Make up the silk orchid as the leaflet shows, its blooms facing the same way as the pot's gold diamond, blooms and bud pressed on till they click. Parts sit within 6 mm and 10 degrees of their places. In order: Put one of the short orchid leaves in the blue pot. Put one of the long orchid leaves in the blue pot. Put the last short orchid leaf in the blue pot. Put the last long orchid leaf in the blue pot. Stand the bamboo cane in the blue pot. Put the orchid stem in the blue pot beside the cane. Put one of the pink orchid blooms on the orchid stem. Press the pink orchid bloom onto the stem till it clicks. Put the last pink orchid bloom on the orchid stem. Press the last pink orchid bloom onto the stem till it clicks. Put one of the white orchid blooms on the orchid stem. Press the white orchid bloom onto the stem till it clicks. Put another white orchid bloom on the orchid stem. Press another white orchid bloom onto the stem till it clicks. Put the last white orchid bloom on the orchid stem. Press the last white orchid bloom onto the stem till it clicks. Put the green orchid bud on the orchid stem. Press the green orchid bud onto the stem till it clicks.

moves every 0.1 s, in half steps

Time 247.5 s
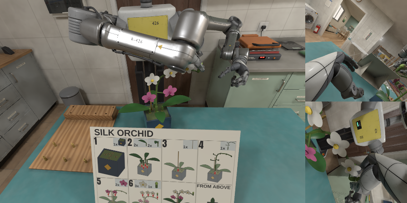C540 R541571386558579516475498597012t515530634i517568635m507549569r489545563e443529385 L584599407413526459457500590061t512488634i525410635m506411635r489456571e634573537

Rt500497500m500496507r500497507
Rt500501500m500499507r500499506
Rt500501500r500500504
Rm500501504
hold
R494496502r500500501
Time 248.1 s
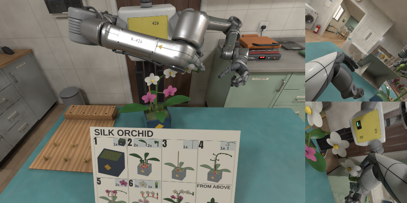C540 R541571386558579516475498597013t515529634i516572636m507547579r489544571e443529385 L584600407413526459457500590061t512488634i525410635m506411635r489456571e634573537

R489488499m499500501
R483478499
R482468504
R479462513
R477460533
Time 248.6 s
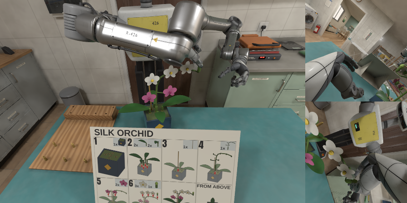C540 R539566386559579516475498597013t515529634i516572636m506547580r489544571e439526385 L584599407413526459457500590061t512488634i525410635m506411635r489456571e634573537

R471462555
R463470575
R453484582e441478506
R444498583
R442506577
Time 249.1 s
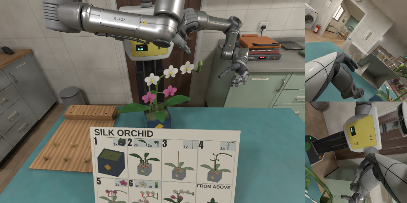C540 R528560404559580515476499597013t515529634i516572636m506547580r489544571e425520387 L584599408413526459457500590061t512488634i525410635m506411635r489456571e634572537

R443512564
R451512549
R464508532
R479502521
hold
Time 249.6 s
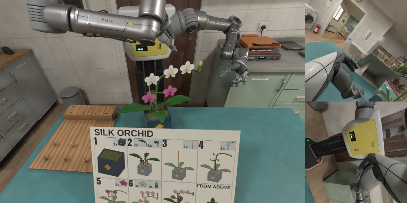C540 R518562415559579516476499597013t515529634i516572636m506547580r489544571e414520388 L584599407413526459457500590061t512488634i525410635m506411635r489456571e634572536

hold
hold
hold
L496496501496502499500
L494494500492502501500
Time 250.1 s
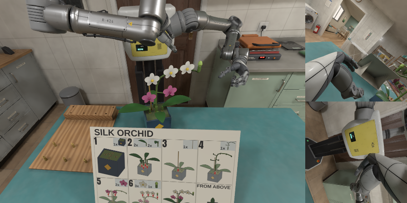C540 R518562416559579516475498597013t515529634i516572636m506547580r489544571e414520388 L584599407412525459458501591061t512488634i525410635m506411635r489456571e634572536

L493490498484506501500
L490484495475508500500
L484482490468510499500
L479480488465512501500
L475478487463514501500
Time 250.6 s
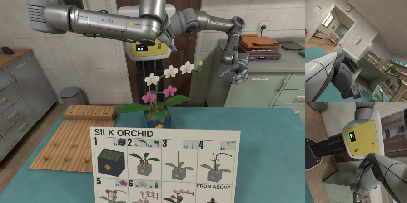C540 R518562416559579516475498597013t515529634i516572636m506547580r489544571e414520388 L581595405409516461465522591061t512488634i525410635m506411635r489456571e637572530

L475478487463512501500
L472478486463512501500
L470478484465512501500
L469478481465514501500
L468478479465514501500
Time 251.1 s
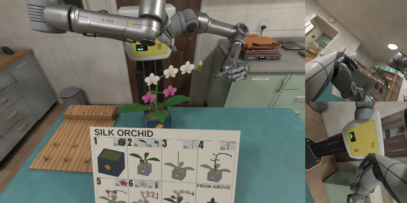C540 R518562416558579516475499597013t515529634i516572636m506547580r489544571e414520388 L574590401405503468474551582061t512488634i525410635m506411635r489456571e639580516

L468476479465512501500
L466476479465512501500
L466476479463512501500
L468476479463512501500
L468476479465512501500
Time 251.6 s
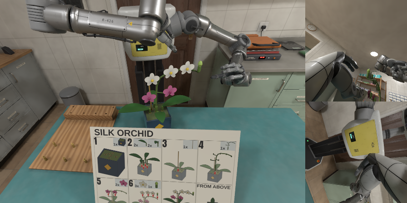C540 R518562416558580516475498597013t515529634i516572636m506547580r489544571e414520388 L566584395402494480482576563061t512488634i525410635m506411635r489456571e637593500

L468476479465512501500
L470474478465514501500
L472474477464514499500
L472474479464512499500
L475476481465512501500
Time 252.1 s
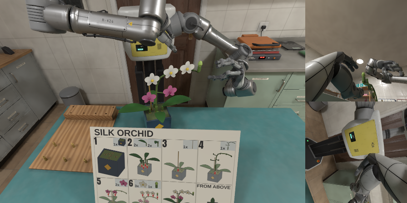C540 R518562416558579516475498597013t515529634i516572636m506547580r489544571e414520388 L559577389401489494488592537061t512488634i525410635m506411635r489456571e632601480

L481480487469510501500
L486484490475508502500
L491490497483506499500
L494494500489504499500
hold
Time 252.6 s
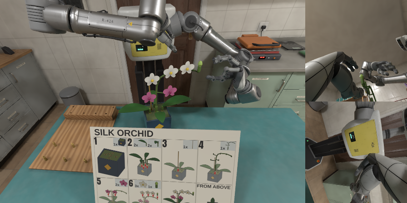C540 R518562416558579516475498597013t515529634i516572636m506547580r489544571e414520388 L556574387401488503489598518061t512488634i525410635m506411635r489456571e628603468

hold
hold
L486496502
L474494504498502501500
L466492505
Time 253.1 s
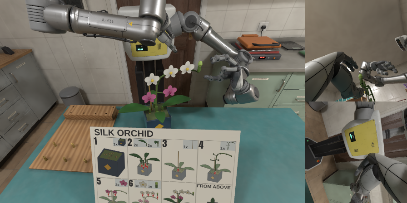C540 R518562416558579516475498597013t515529634i516572636m506547580r489544571e414520388 L552574387401488504489598517061t512488634i525410635m506411635r489456571e627604467

L463494503
L461494504499500498500
L462494506
L468494504
L474494504
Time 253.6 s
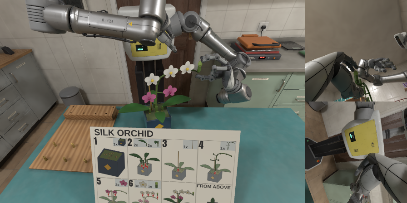C540 R518562416559579516475498597013t515529634i516572636m506547580r489544571e414520388 L544573387401488505489598517061t512488634i525410635m506411635r489456571e625607465

L484496503
hold
hold
hold
Lt501496500i500504500m500503500
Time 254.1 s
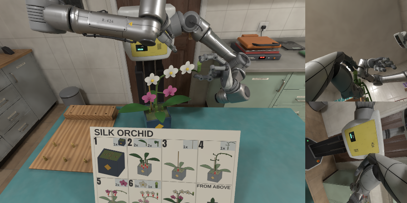C540 R518562416559579516475498597013t515529634i516572636m506547580r489544571e414520388 L543573388401488504489598517061t512488634i525410635m506411635r489456571e624607465

Lt501492500i500507500m500506500
Lt502489500i500510500m500510500
Lt502489500i500511500m500499500
Lt502490500i500504500
Lt499502500i500499500m500502500
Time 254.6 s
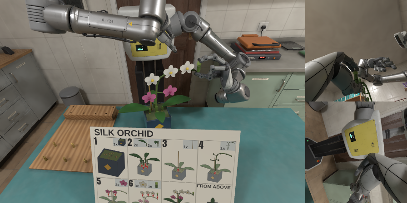C540 R518562416559579516475498597013t515529634i516572636m506547580r489544571e414520388 L543573388401488504489598517044t514476634i526420635m506412635r489456571e624607465

Lt499501500i500498500m500507500r500500499
Lm500507499r500500497
Lt500497499i500502500m501505499
Lt500497499r500500497
Lr500499497
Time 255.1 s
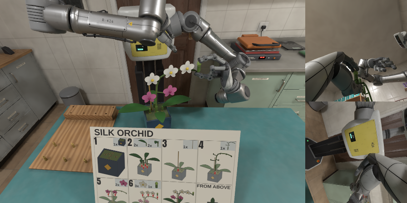C540 R518562416559579516475498597013t515529634i516572636m506547580r489544571e414520388 L543573388401488504489598517044t514477634i526420635m507414635r489456568e624607465

Lt500498500i499501500
Lt500498500m500505499
Lt500498500
Lt500498500
Lt500498500
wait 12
Li500501500
hold
hold
hold
hold
hold
hold
hold
hold
hold
hold
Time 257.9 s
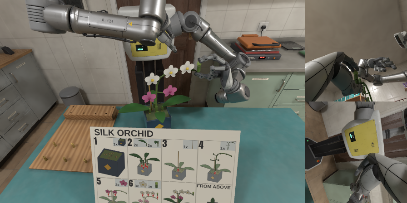C540 R518562416559579516475498597013t515529634i516572636m506547580r489544571e414520388 L543573388401488504489598517044t514477634i526420636m507414635r489455566e624607465

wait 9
Lt501498500
Lt501498500
Lt501498500
Lt501498500
Lt501498500
Lt501498500
Lt501498500
Lt501498500
Lt501497499i500502499m499506499
Lt502489498i499506499m499510498
Lt503479495i499510498m499514497r500500498
Lt503475493i498512498m500517496r500499497
L497498503t503476493
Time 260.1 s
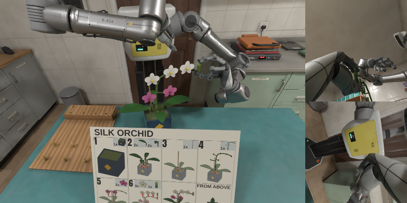C540 R518562416559579516475498597013t515529634i516572636m506547580r489544571e414520388 L543573388401488504489598517038t514474634i526425635m506415635r489455564e624607464

Lt503475493i499509498m500519495r500499497
Lt503475493
Lt503475493r500499498
Lt502474492i497511497m501515496
Lt498512500i497501501m500491500r500500501
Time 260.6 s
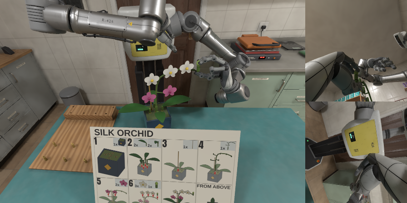C540 R518562416559579516475498597013t515529634i516572636m506547580r489544571e414520388 L542573388401488504489598517034t515473634i527426635m505420635r489454561e624607465

Lt497520500i496504501m499491501r500501501
Lt497520499m499490500
Lt498513499i497505500m500490501
Lt500499500m500490500
Lt501494501i501499500m501492500
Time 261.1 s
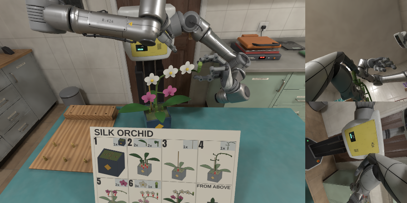C540 R518562416559579516475498597013t515529634i516572636m506547580r489544571e414520388 L543573388401488504489598517058t512491633i522431636m504403636r489454562e624607465

Li502497500m501498500
Lt501496500m501502499
Lt500499500i501497500m501503500
Lm501502500
Lt500501500
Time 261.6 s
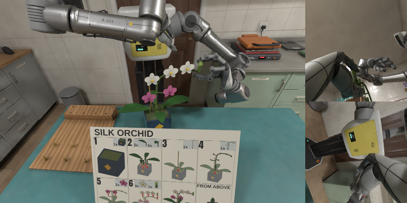C540 R518562416559579516475498597013t515529634i516572636m506547580r489544571e414520388 L543573388401488504489598517055t512487634i525426636m506404635r489454562e624607465

Lt500501500m501501500
hold
Li501485500m501507500r500503508
Li501484500m501506500
Lr500502507
Lr500499504
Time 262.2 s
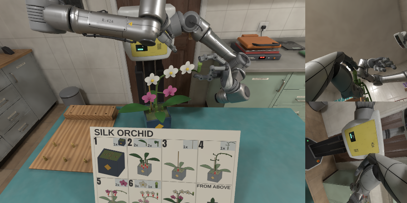C540 R518562416559579516475498597013t515529634i516572636m506547580r489544571e414520388 L543573388401488504489598517060t512487634i526411636m507410635r489457569e624607465

Lr500499502
hold
hold
L504498501
L513500502
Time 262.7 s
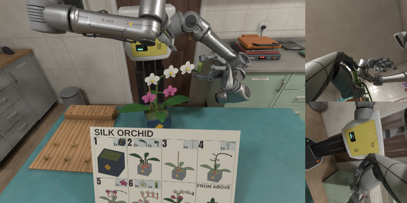C540 R518562416559579516475498597013t515529634i516572636m506547580r489544571e414520388 L543573388401488504489598517061t512488634i526410636m507410635r489457571e624607465

L523502501
L530502501
L525502500
L517500501
hold
